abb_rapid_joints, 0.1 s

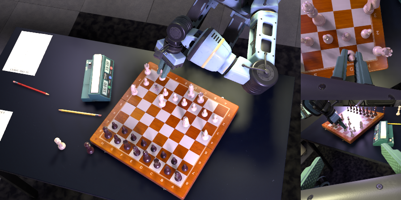R joints 44 64 49 143 -58 75 0, 339 -262 264, 49 78 -39, 85 -52 1, 110. L joints 117 36 -67 123 -113 99 66, 517 118 78, 41 -10 -91, -24 -97 0, 14. Torso joints 227. Base. Camera 1041 638 1232, -31 -37 -88, -65 76 -8
T_ROB_R: MoveAbsJ [43.6,63.8,49.3,143.3,-57.5,75.4,-0.1], vmax, fine, tool0;
T_ROB_R: g_MoveTo 110.0;
T_ROB_L: MoveAbsJ [116.6,36.1,-67.3,122.9,-112.6,99.3,65.5], vmax, fine, tool0;
T_ROB_L: g_MoveTo 13.8;
Set_torso [227.4];
Set_base [0.0,0.0,0.0];

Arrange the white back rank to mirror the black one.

T_ROB_L: MoveAbsJ [115.1,36.2,-68.3,123.1,-114.5,98.3,65.6], vmax, fine, tool0;
T_ROB_L: g_MoveTo 0.0;
Set_base [-0.1,0.0,0.0];
